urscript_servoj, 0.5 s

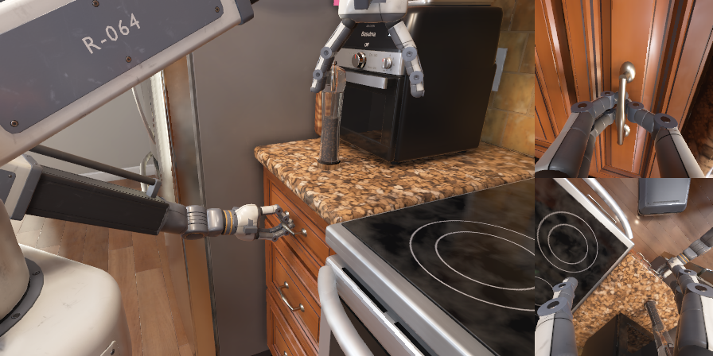R joints 27 114 163 0 -114 -117, 527 -415 444, 0 0 -100, 0 100 0, 126, tips 0 -75 146, 12 74 147, -12 74 147. L joints -24 58 223 131 -28 41, 715 -223 61, 69 -69 -22, 15 -16 98, 0, tips 0 2 143, 12 -3 145, -12 -3 145. Torso joints 658. Camera -44 -498 527, 84 37 -39, 39 -92 -1
servoj([0.4746, 1.9812, 0.163, 0.0012, -1.9809, -2.0440]) # right
rq_move(0) # right
set_thumb([0.000, -0.075, 0.146]) # right
set_index([0.012, 0.074, 0.147]) # right
set_middle([-0.012, 0.074, 0.147]) # right
servoj([-0.4223, 1.0089, 0.223, 2.2828, -0.4824, 0.7133]) # left
rq_move(255) # left
set_thumb([0.000, 0.002, 0.143]) # left
set_index([0.012, -0.003, 0.145]) # left
set_middle([-0.012, -0.003, 0.145]) # left
set_torso([0.658])

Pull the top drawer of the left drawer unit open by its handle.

servoj([-0.3862, 0.9984, 0.185, 2.1113, -0.4742, 0.8481]) # left
set_thumb([0.000, -0.019, 0.131]) # left
set_index([0.012, 0.012, 0.137]) # left
set_middle([-0.012, 0.012, 0.137]) # left
